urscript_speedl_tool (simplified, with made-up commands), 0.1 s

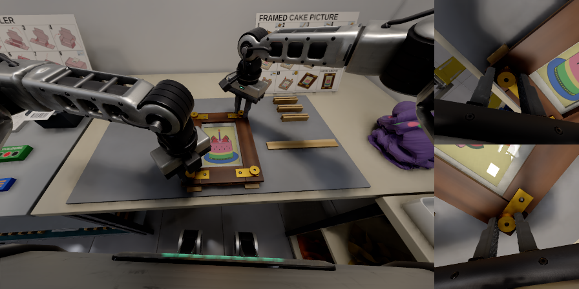R 87 344 406, -1 100 0, -76 -1 65, 24. L -71 344 169, 0 100 0, 76 0 65, 35. Base. Head 2 53. Camera 408, 0 80 60, 100 0 0

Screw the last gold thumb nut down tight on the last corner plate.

right: speedl(in_tool([-0.004, 0.000, 0.000, 0.01, 0.00, 0.18]), a=5)
right: rq_move(255)
left: speedl(in_tool([0.000, 0.000, 0.000, 0.00, 0.00, -0.15]), a=5)
left: rq_move(175)
set_base([0.000, 0.000, 0.00])
set_head([0.00, 0.00])
